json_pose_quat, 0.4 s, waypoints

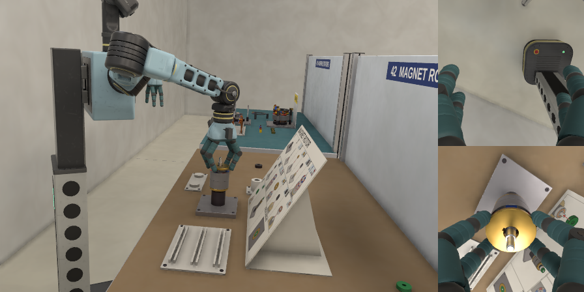R 291 -453 990, -1 0 -100, 100 2 -1, 42, tips 19 -29 130, 19 29 131, -19 29 131, -19 -28 131. L 310 350 1076, 0 0 -100, 0 -100 0, 112, tips 19 66 131, 19 -66 131, -19 -66 131, -19 66 131. Base. Camera -195 -1451 1314, 42 88 -23, 91 -42 5
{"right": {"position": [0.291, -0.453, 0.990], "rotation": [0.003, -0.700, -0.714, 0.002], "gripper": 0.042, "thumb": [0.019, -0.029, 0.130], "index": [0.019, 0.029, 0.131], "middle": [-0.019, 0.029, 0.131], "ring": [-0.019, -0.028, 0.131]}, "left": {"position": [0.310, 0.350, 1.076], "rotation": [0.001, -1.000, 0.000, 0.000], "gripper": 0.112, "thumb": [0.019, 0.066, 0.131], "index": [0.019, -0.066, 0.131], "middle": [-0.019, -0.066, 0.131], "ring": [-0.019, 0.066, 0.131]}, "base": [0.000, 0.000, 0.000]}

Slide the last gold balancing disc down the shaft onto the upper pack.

{"right": {"position": [0.291, -0.453, 0.980], "rotation": [0.001, -0.700, -0.714, 0.001], "gripper": 0.028, "thumb": [0.019, -0.015, 0.126], "index": [0.021, 0.005, 0.124], "middle": [-0.017, 0.007, 0.125], "ring": [-0.017, -0.006, 0.125]}}
